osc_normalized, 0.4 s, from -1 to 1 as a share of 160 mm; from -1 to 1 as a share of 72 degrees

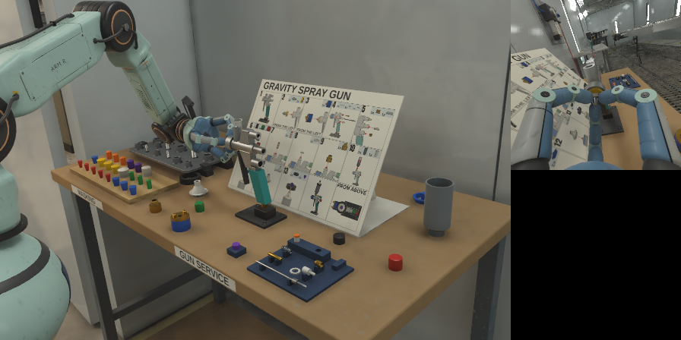R 485 -10 945, -1 -100 0, -70 1 -71, 10, tips 0 -13 131, 10 7 132, -12 6 131. Base. Camera -170 -836 1268, 62 70 -35, 73 -68 -7

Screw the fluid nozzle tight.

[0.002, -0.004, -0.005, -0.011, -0.454, 0.000, 1.00, 0.000, 0.005, 0.006, 0.000, -0.006, 0.005, 0.007, 0.008, 0.001, 0.000, 0.000, 0.000]
